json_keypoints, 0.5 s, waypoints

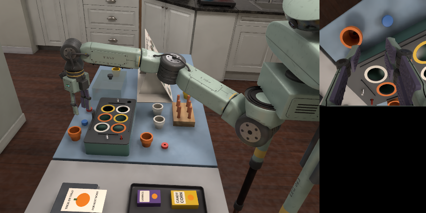R 862 -204 129, -1 1 -100, -50 -87 0, 42. Base. Camera 554 629 710, -1 -83 -55, -100 -2 5
{"arm": {"points": [862.7, -204.7, 249.0, 877.0, -177.4, 129.1, 846.2, -230.7, 129.0]}, "base": [0.0, 0.0, 0.000]}

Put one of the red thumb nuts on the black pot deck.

{"arm": {"points": [875.1, -195.6, 229.3, 873.2, -165.2, 109.2, 875.8, -226.7, 109.4]}, "base": [0.0, -0.1, 0.000]}
